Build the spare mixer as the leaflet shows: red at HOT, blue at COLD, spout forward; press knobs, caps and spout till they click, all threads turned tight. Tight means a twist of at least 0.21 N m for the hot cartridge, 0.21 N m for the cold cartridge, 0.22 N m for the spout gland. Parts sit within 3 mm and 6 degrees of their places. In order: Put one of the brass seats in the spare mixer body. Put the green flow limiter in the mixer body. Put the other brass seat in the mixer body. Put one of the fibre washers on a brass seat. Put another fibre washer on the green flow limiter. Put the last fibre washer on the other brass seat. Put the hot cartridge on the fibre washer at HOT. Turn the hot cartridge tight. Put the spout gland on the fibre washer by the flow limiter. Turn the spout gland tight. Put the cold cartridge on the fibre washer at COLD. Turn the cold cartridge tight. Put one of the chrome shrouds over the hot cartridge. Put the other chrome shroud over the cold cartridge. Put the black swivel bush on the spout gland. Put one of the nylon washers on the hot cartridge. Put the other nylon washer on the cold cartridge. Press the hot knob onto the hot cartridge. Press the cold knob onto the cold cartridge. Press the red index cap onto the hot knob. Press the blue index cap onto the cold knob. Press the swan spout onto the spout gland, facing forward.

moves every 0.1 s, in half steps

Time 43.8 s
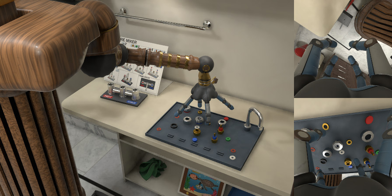C533 R558751593500600500507500400132t500420679i646500657m500571679r359500662e457657584 L367699617500600500578500437060t500540679i539500679m500460679r460500679e265638603

R512494493500534500500t500508500m500488500
R512494493500534500500t500508500m500488500
R512496490500536500500t500509500m500488500
R514496491500536500500t500511500m500488500
R514498491500534500500t500512500m500487498
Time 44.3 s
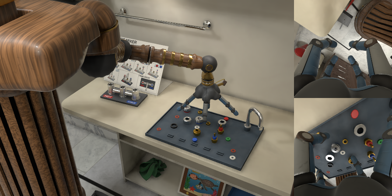C533 R562749591500600500472500404099t500434679i646500657m500553679r359500662e461653585 L367699617500600500578500437060t500540679i539500679m500460679r460500679e265638603

R514498491500534500500t500512500m500487493
R511500491500534500500t500513500m500488489
R507506492500530500500t500513499m500489487e513490503
R503508495500524500500t500513493m500489490
R502506499500518500500t500512488m500490495
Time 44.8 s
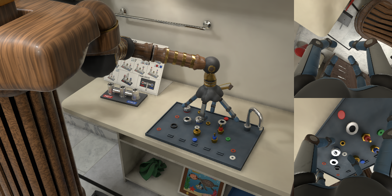C533 R564750590500600500445500416059t500455677i646500657m500533664r359500662e464650586 L367699617500600500578500437060t500540679i539500679m500460679r460500679e265638603

R500504500500512500500t500511487m500497498
R500502497502508499500t500512491m500496500
R500500497t500509495
R502500499500502500500t500507498
Rt500497502i499500501m500497498
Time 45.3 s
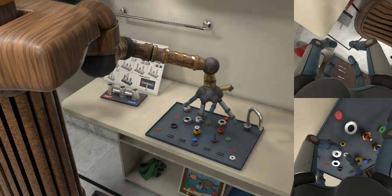C533 R564751590500600500439500421035t500472663i646500657m500527663r359500662e464650586 L367699617500600500578500437060t500540679i539500679m500460679r460500679e265638603

Rt500498500i495500505m500491494r498500498
Ri500500501m500501500r495500496
Rt500503499i501500499m500503502
Rt500505498i501500499m500500501r495500496
R500508497t500503500i501500499m500502501r497500497
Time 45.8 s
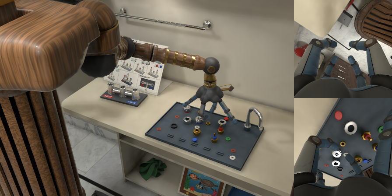C533 R564751590500600500439500421033t500472663i644500660m500525662r356500660e464650586 L367699617500600500578500437060t500540679i539500679m500460679r460500679e265638603

R500522497i503500497r498500498
R500534497m500502501
R500542497
R500544497
R500540497i504500496
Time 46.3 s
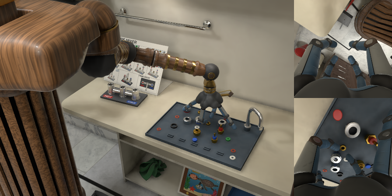C533 R564761590500600499439500421033t500473663i643500660m500526663r354500658e466655584 L367699617500600500578500437060t500540679i539500679m500460679r460500679e265638603

R500530497
R500520497
R499510498
R499504498
hold
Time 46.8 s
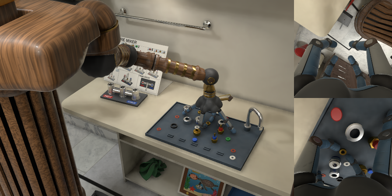C533 R564766590500600500439500421033t500474663i643500660m500526663r354500658e467658583 L367699617500600500578500437060t500540679i539500679m500460679r460500679e265638603

hold
R500498497t500503500i503500498m500497500e507494502
R500494497t500509500m500491500
R502494499t500512500m500488500
Rt500501499m500499499
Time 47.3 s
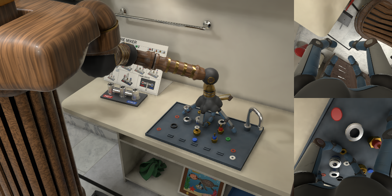C533 R564765590500600500439500421017t500482664i646500658m500519664r354500658e467657583 L367699617500600500578500437060t500540679i539500679m500460679r460500679e265638603

Rt500501498i497500503m500496497r503500503
Rt500502497i492500506m500495495r508500506
Rm500495498
Ri492500506r508500506
Ri492500506m500496498r508500506
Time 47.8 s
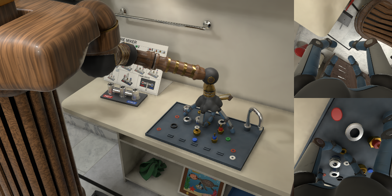C533 R564765590500600500439500421017t500482662i636500665m500518662r364500665e467657583 L367699617500600500578500437060t500540679i539500679m500460679r460500679e265638603

Ri492500505r508500505
Ri492500505r508500505
R500494497500498500500i492500505r508500505
R500488497500494500500r508500505
R500480497500492500500i492500504r508500505
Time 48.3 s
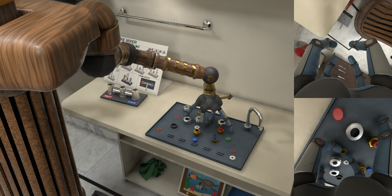C533 R564763590500600500442500419017t500482662i626500672m500518662r373500671e466656583 L367699617500600500578500437060t500540679i539500679m500460679r460500679e265638603

R500474497500492500500i494500503r507500504
R497462500500486500500
R491454505500482500500
R467460519501476502500
R442472537501470502500e445484508
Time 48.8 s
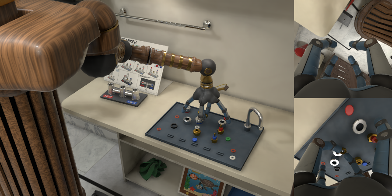C533 R558753593500600501457501410016t500482662i621500674m500518662r379500675e461653585 L367699617500600500578500437060t500540679i539500679m500460679r460500679e265638603

R425480548500466500500
R418482551498466501500
R416486552498464501500
R418488551500464500500e431494494
R417490550500464500500e435492493
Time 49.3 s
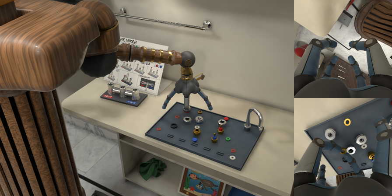C533 R536749608501600500489500401016t500482662i621500674m500518662r379500675e440651585 L367699617500600500578500437060t500540679i539500679m500460679r460500679e265638603

R416490552498464501500
R416490552498464501500
R416490552501464502500
R416490552501464502500e449494488
R416490552501464502500e450492486
